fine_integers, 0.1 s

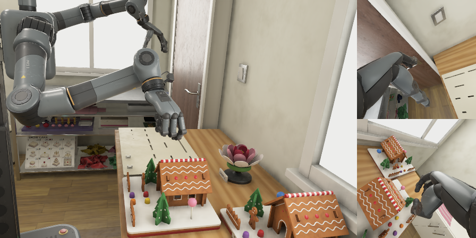R 365 -650 230, -1 1 -100, 19 -98 -1, 8, tips 17 29 107, 25 63 109, 6 44 75, -13 40 66. L 606 36 428, 0 0 -100, -100 0 0, 96, tips 17 13 122, 29 -106 123, 6 -107 125, -18 -107 121. Base. Camera 28 -1312 513, 46 84 -29, 88 -46 8
36522,-65043,22993,-31192,-3034,110,789,1696,2893,10746,2543,6306,10861,560,4359,7487,-1310,4008,6614,60564,3589,42835,22210,-22206,-14,9600,1685,1264,12196,2906,-10597,12349,560,-10689,12459,-1799,-10703,12099,0,0,0

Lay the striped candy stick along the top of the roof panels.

34625,-65614,23243,-30894,-5339,104,783,1705,2900,10746,2496,6312,10860,560,4360,7498,-1327,3980,6622,60578,3592,42840,22216,-22210,-7,9600,1684,1263,12196,2906,-10597,12349,560,-10689,12459,-1799,-10703,12099,1,-3,-1
